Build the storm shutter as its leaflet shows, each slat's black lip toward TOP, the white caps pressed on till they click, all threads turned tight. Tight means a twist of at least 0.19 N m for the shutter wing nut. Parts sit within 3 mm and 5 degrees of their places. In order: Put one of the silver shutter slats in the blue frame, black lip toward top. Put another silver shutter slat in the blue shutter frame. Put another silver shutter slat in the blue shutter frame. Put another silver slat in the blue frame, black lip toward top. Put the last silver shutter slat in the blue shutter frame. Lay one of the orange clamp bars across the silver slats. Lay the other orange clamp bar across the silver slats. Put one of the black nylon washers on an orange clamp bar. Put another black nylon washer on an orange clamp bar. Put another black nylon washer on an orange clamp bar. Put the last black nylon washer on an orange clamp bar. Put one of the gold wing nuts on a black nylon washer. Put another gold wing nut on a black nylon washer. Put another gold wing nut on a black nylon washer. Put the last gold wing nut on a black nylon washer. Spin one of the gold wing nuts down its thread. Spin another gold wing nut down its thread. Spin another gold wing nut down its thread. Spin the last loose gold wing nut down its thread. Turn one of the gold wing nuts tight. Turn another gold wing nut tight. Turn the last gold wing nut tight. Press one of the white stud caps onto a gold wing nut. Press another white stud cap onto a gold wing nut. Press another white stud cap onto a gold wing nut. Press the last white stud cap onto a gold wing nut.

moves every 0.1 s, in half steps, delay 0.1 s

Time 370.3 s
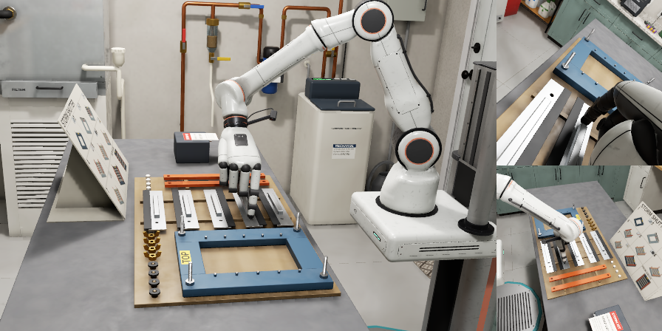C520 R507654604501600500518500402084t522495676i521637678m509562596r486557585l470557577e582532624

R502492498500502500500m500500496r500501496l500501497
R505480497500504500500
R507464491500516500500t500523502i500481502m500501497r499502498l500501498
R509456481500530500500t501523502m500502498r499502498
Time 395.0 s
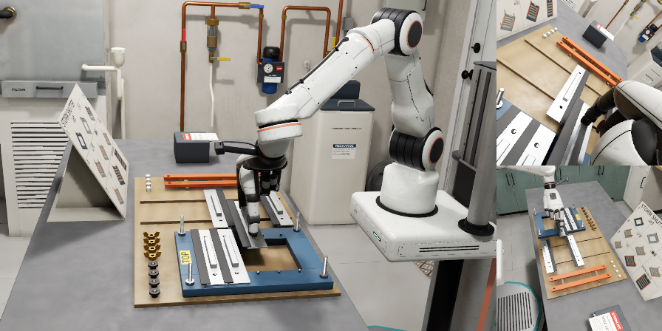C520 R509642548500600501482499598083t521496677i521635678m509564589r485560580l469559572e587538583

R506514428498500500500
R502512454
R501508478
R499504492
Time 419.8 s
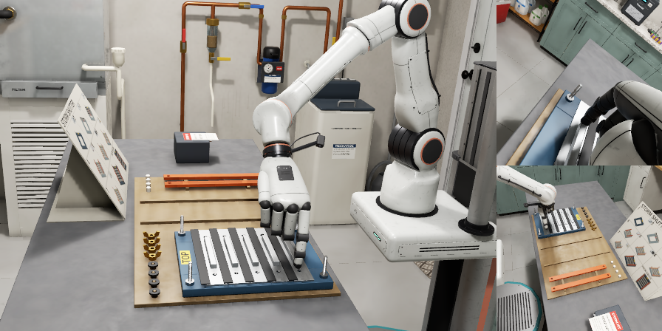C520 R532650537501600500518500402083t522496677i521636678m509564589r485561580l469560572e597527607

Rt500517502i501484502
Rt500506501i500495501
Rt500499500i500501500
Rt500499500i500501500
Rt500498500i500501500
Rt500498500i500502500
Rt500497500i500503500
Rt500496500
Ri499503500
Rt499495499i499504499
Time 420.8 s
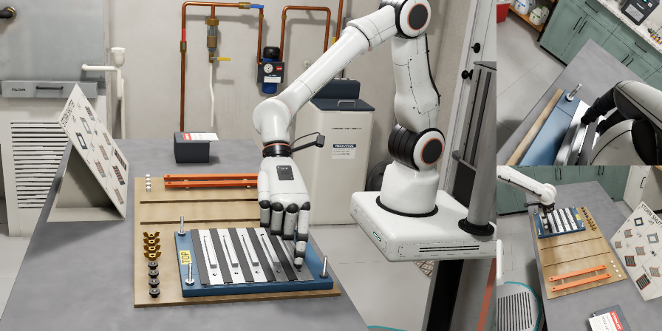C520 R532650537501600500518500402086t522494678i522638679m509564589r485561580l469560572e597527607

R502498502t499494499r501500500l499500500
R502492502t499493498i500505498
R501484504t499496499m500497516r501497514l501496512
R499476508500504500500t500509502i501497501m500497514r500497512l502496511
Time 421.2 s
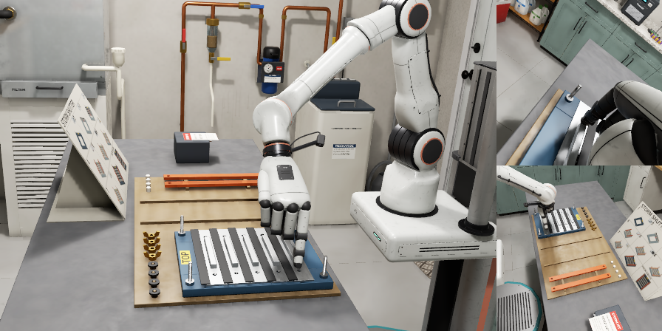C520 R532650537501600500518500402092t521489676i521638679m509564589r486561580l468560572e598527608

R496472514500510500500t500518503i500489502m500499506r499499505l502499504
R490470531500524500500t500521504i500485503m500500495r499500496l501501496
R481468550500540500500t500493498i500508497m500500503r500499503l501500503
R475464565500554500500t500491497i500509497
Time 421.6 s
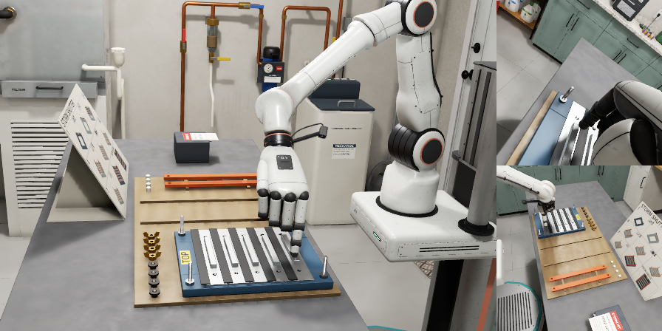C520 R530644540501600500509500400068t521505680i521627682m509562599r486558589l470557580e603526611

R472462571502562500500t500496497i500503497
R471462575502564502500t500507499i500492499l500500501
R469464576502564502500t500509499i500491499
R469466578502564502500t500510500i500490500
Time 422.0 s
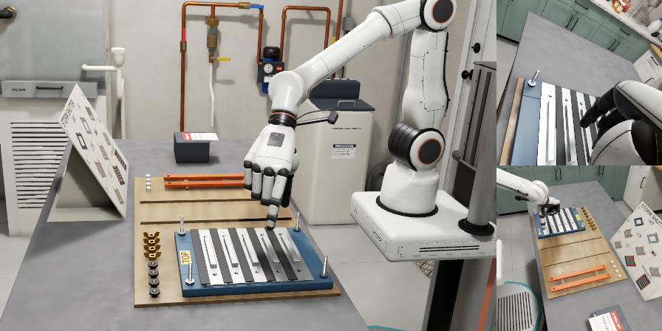C520 R523635557501600499459499409071t521502677i521628678m509561605r486557594l470556585e622523619

R469470576504564501500t500511500i500488500
R472476573504562501500t500511500i500488500
R470480569504558503500t500510500i500489500
R473484565504554503500t500510500i500488500
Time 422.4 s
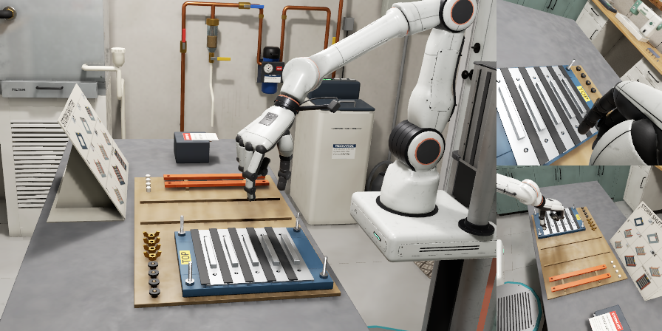C520 R517629573501600498421500439050t521516677i521613678m509561605r486557594l470556585e633524622

R473488563504552501500t500510500i500488500
R475492561504550501500t500510500i500488500
R476496559504548501500t500510500i500495500
R474498559506550503500t500506500
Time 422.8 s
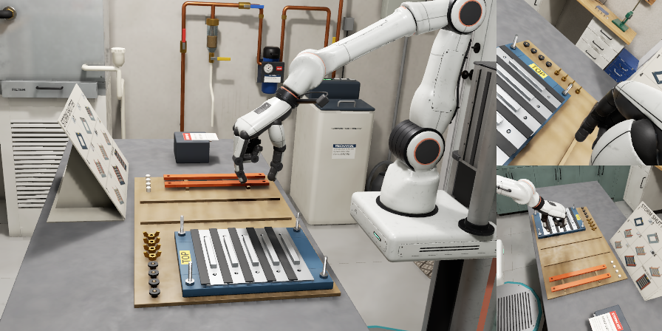C520 R511627587501600497404500474030t521528677i522599678m509561605r486557594l470556585e636525622

R473502561506552501500t501507498i501490498m500500499r500501498l500500498
R473504563504554501500t500503500i500498500m500500501r500501500l501500500
R471506567504554501500t500503500i500497500m500501500
R470512571506558501500t500497501i499503501m499501501l500500501
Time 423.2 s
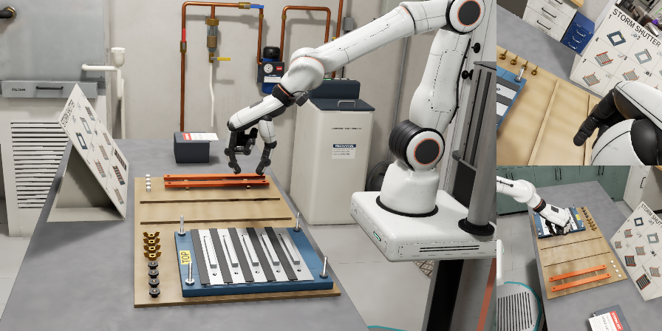C520 R505627600501600497401501513021t522536676i522594678m509561605r486557593l470556584e633524621

R469518576506564501500t499501500i499502500
R467522576504566501500t500501500
R467524576504566501500t500502500
R467528576506566501500
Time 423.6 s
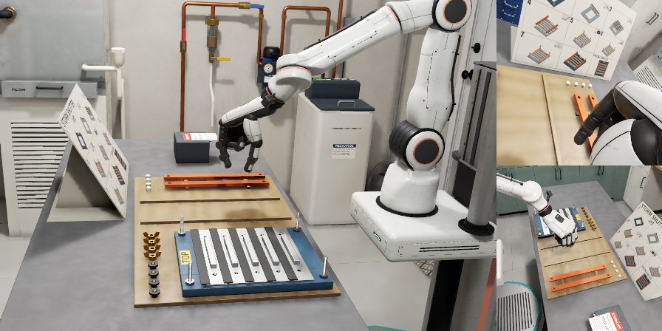C520 R498632616500600497418502558022t521536677i522596678m508562606r486558594l470556585e620523619

R468530574506564501500
R467534576504564499500
R468536572504562499500
R473538565504556501500i501500500r499500500
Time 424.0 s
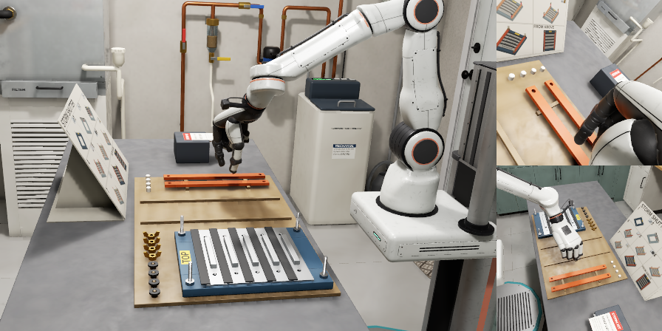C520 R492638630500600498450502586022t521537677i522596678m508562606r486558594l470556585e605525617

R479536550504544501500
R487528533504526501500
R496518514502512500500i499500500
R501506504
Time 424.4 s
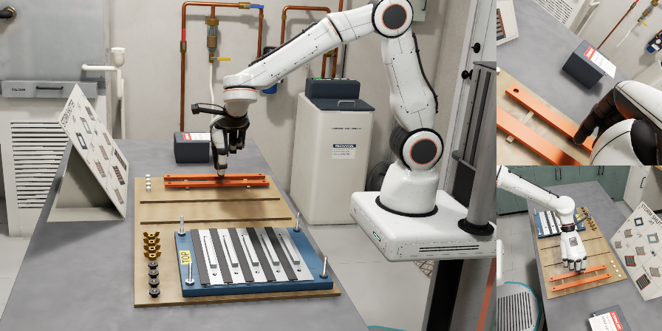C520 R487645642500600499480501598022t521537677i523596678m508562606r486557594l470556585e590529617

hold
hold
R500508502
R500516502
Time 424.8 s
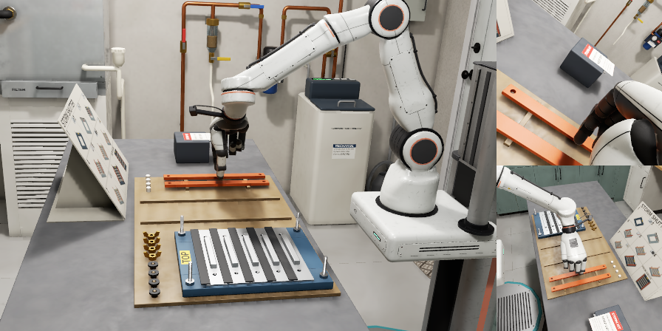C520 R487647642500600500482500598022t521537677i522596678m508562606r486557594l470556585e588530617

R500526502
R499532504500498500500
R499530504
R500524502
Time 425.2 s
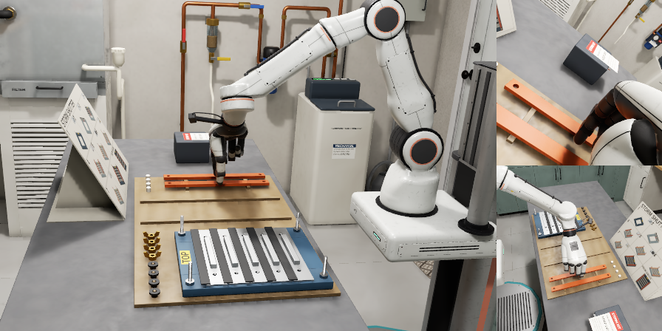C520 R486653643500600500481500598022t521537677i522596678m508562606r486557594l470556585e584531617

R500516500
R502508500
hold
hold
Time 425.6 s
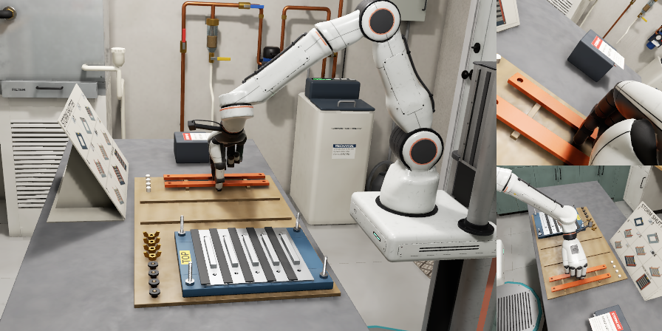C520 R486656643500600500481500598021t521537677i522596678m508562606r486557594l470556585e583532617

R502500500t500503500i500498500
Rt500505500i500496500
Rt500505500
Rt500505500i500495500
Rt500504500i500495500
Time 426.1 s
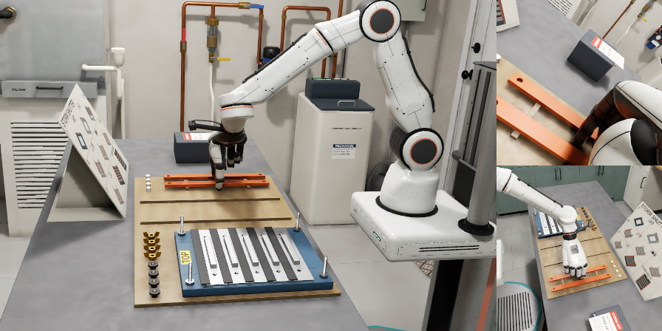C520 R486656643500600500481500598016t522541677i522594678m508562605r486557594l470556585e583532617

Rt499500500i500495500
Rt500499500i500494500
Ri500494500
Ri500493500
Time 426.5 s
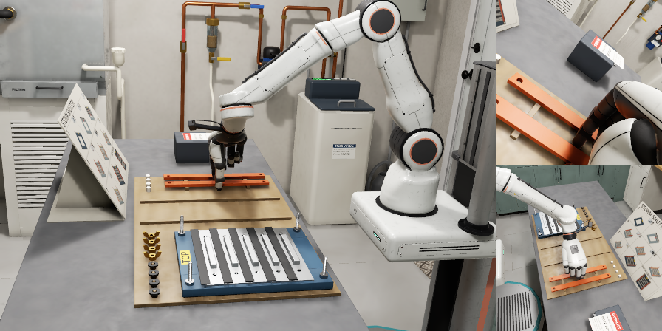C520 R486656643500600500481500598013t521542677i522589679m508562605r486557594l470556585e583532617

Ri500493500
Rt500502500i500497499
Rt501509498i502491497m500500498r500500498l501500498
Rt501517495i503484494m501499495r500500496l501500496
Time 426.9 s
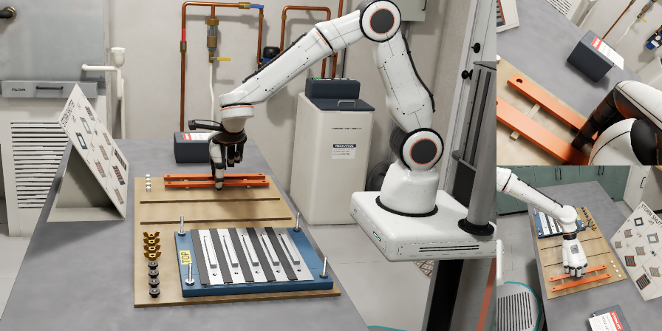C520 R486656643500600500481500598011t521541677i522584679m508562605r486557594l470556585e583532617

Rt502522493i504479492m501500495r500500496
Rt501520494m500500495r500500496l501501496
Rm500500496r500500496l501501496
Rm500500496r500501496
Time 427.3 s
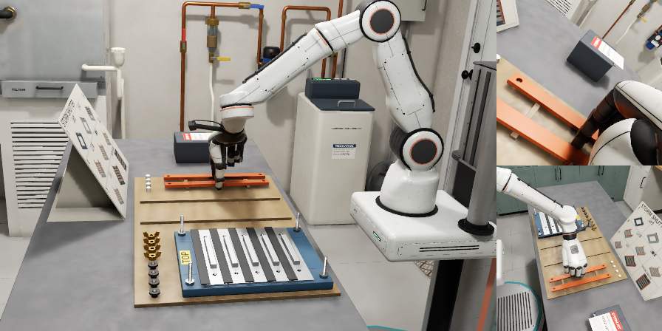C520 R486656643500600500482500598008t521544676i524583678m509562599r486557588l470556580e583532617

Rm500500496r500501496l500501497
Rt502520495i502480493m500500496r500501496l500501497
Rt503520494m500500496r500501496l500501497
R502492498m500500496r500501497l500501497
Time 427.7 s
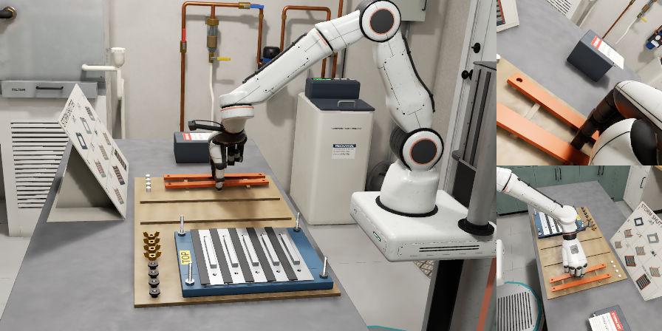C520 R486656643500600500481500598008t521543676i523583678m509562595r486558584l469558576e583532617

R505482495
R507470479m500501497r499502498l500501498
R510464459500502500500
R516466431
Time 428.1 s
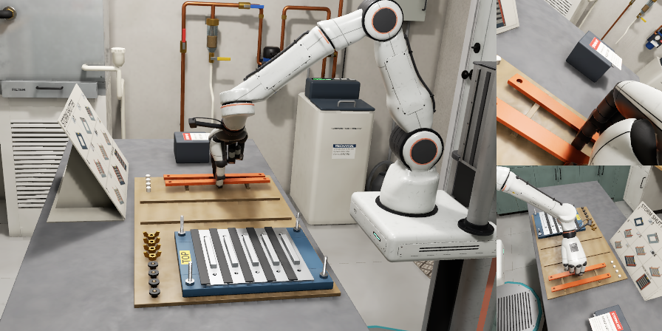C520 R487653641500600500481500598008t521544676i522583678m509563591r486559581l469559573e585531616

R520474412500502500500
R524476400
R524478398
R522480398498502498500
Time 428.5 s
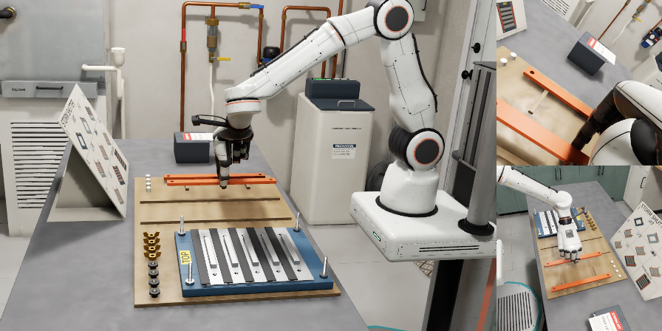C520 R492647620499600501483499599009t521544676i522583678m509564589r485560580l469559572e590529610

R522480396
R522480398498502500500
R522478398
R524480398496502497500
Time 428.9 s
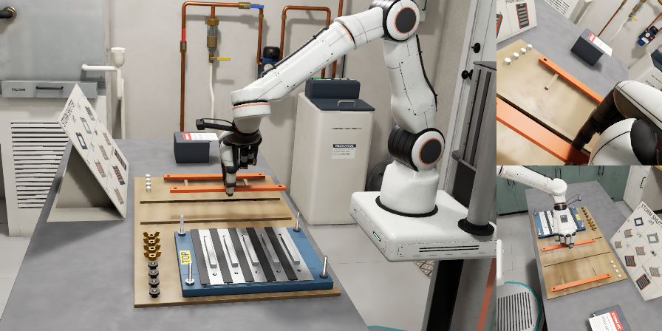C520 R496643600499600501485499599009t521544676i522583678m509564589r485560580l469559572e591530605

R524480398496502497500
R522480398
R522480400498502500500
R521484410
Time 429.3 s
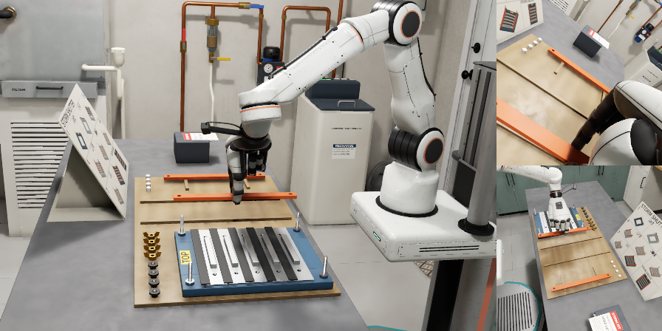C520 R501639578500600501486499599009t521544676i522583678m509564589r485560580l469559572e590532598

R517490424
R511498451496500497500
R505502477
R501502494
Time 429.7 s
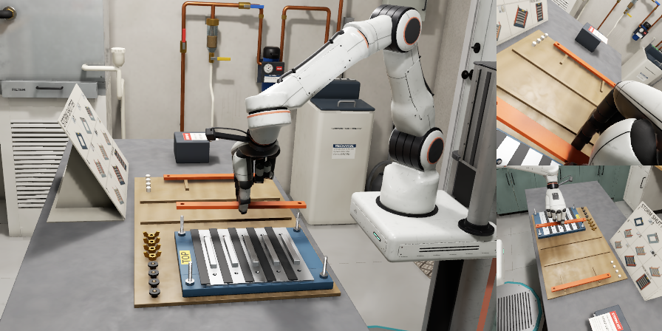C520 R505637561500600501487499599009t521544676i522583678m509564589r485560580l469559572e588534591

hold
hold
hold
hold
hold
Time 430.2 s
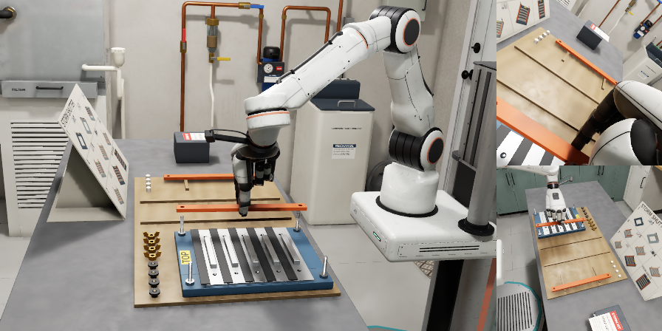C520 R505638560500600500487500599009t521544676i522583678m509564589r485560580l469559572e588535591

R501496504
hold
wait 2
R502500502
R502502502500498502500
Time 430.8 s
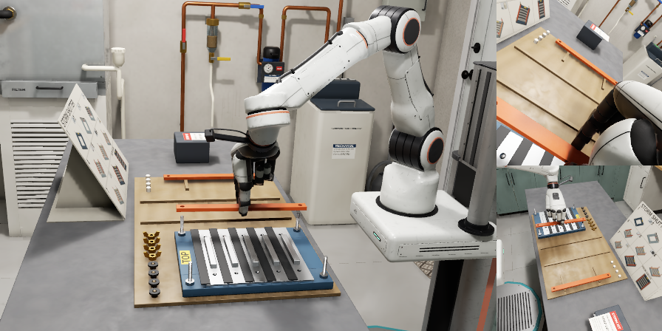C520 R505638560500600500487500599009t521544676i522583678m509564589r485560580l469559572e588535591

R502506502500494502500
R502508502502494500500
R502510502502496500500
R502510502500496500500
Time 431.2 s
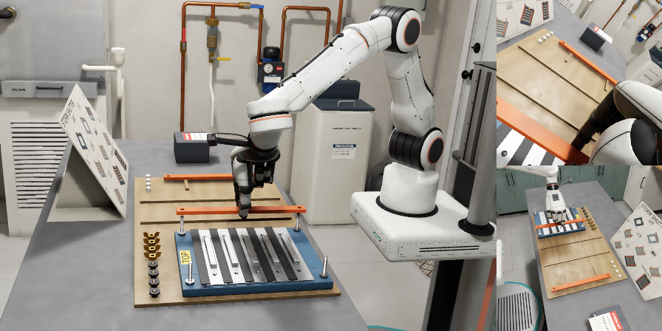C520 R505640560500600501484499599009t521544676i522583678m509564589r485560580l469559572e588535591

R501508504
R501506504
R502504502
R502502502
